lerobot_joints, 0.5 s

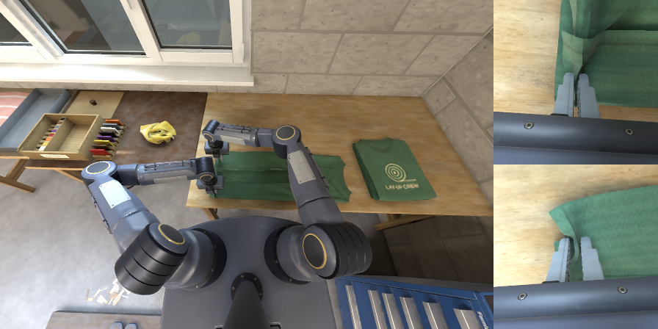R joints -5 101 56 55 -89 74 -112, 524 118 780, 0 0 -100, -7 -100 0, 12. L joints 47 88 55 121 -112 78 75, 348 137 780, 0 0 -100, -7 -100 0, 4. Torso joints 587. Base. Head -2 61. Camera 39 -1 1583, 48 -2 -88, -4 -100 0
{"right_j1.pos": -4.9, "right_j2.pos": 100.6, "right_j3.pos": 56.0, "right_j4.pos": 55.0, "right_j5.pos": -88.9, "right_j6.pos": 73.9, "right_j7.pos": -112.0, "right_grip.pos": 11, "left_j1.pos": 47.0, "left_j2.pos": 87.9, "left_j3.pos": 54.7, "left_j4.pos": 120.6, "left_j5.pos": -111.9, "left_j6.pos": 78.5, "left_j7.pos": 75.5, "left_grip.pos": 4, "t1.pos": 587.5, "forward.pos": 0.0, "left.pos": 0.0, "turn_left.pos": 0.0, "pan.pos": -2.4, "tilt.pos": 60.9}

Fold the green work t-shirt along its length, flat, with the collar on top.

{"right_j1.pos": -5.0, "right_j2.pos": 100.6, "right_j3.pos": 56.0, "right_j4.pos": 54.9, "right_j5.pos": -88.8, "right_j6.pos": 74.0, "right_j7.pos": -112.1, "right_grip.pos": 47, "left_j1.pos": 46.8, "left_j2.pos": 87.8, "left_j3.pos": 54.7, "left_j4.pos": 120.4, "left_j5.pos": -111.8, "left_j6.pos": 78.7, "left_j7.pos": 75.5, "left_grip.pos": 47, "t1.pos": 587.4, "forward.pos": 0.0, "left.pos": 0.0, "turn_left.pos": 0.0, "pan.pos": -2.5, "tilt.pos": 60.9}
